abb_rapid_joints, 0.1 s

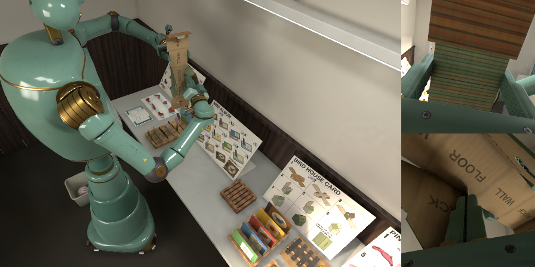R joints 31 29 -27 96 -65 63 -59, 463 -64 1382, 10 97 22, -85 -3 53, 1. L joints 85 42 -93 102 13 39 50, 439 -11 1464, 0 -98 18, -100 0 -3, 81. Torso joints 607. Base. Camera 59 -878 1981, 36 59 -72, 89 -46 6
T_ROB_R: MoveAbsJ [30.9,29.2,-27.4,95.7,-65.2,62.7,-59.1], vmax, fine, tool0;
T_ROB_R: g_MoveTo 0.9;
T_ROB_L: MoveAbsJ [84.6,41.9,-93.4,101.9,13.0,39.3,50.3], vmax, fine, tool0;
T_ROB_L: g_MoveTo 80.6;
Set_torso [607.1];
Set_base [0.0,0.0,0.0];

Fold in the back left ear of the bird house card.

T_ROB_R: MoveAbsJ [30.5,31.7,-28.5,100.0,-64.7,57.0,-44.5], vmax, fine, tool0;
T_ROB_R: g_MoveTo 0.0;
T_ROB_L: MoveAbsJ [84.8,42.0,-93.7,102.2,13.2,39.0,50.8], vmax, fine, tool0;
T_ROB_L: g_MoveTo 70.6;
Set_base [-0.1,0.0,0.0];
